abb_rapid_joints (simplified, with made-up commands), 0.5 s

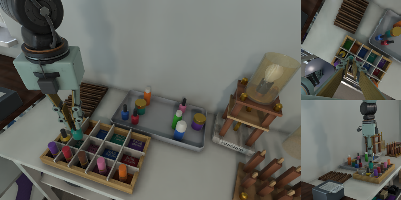R joints -12 32 128 1 20 -47, 609 125 153, 2 1 -100, 85 -53 1, 15. Torso joints 76. Base. Camera 556 -288 589, 50 55 -67, 79 -61 9
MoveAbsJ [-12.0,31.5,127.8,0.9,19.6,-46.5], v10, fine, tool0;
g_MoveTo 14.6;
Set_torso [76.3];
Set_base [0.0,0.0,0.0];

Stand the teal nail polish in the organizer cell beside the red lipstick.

MoveAbsJ [-12.0,32.2,128.0,0.5,19.7,-46.3], v30, fine, tool0;
g_MoveTo 7.9;
Set_base [0.0,-0.1,0.0];
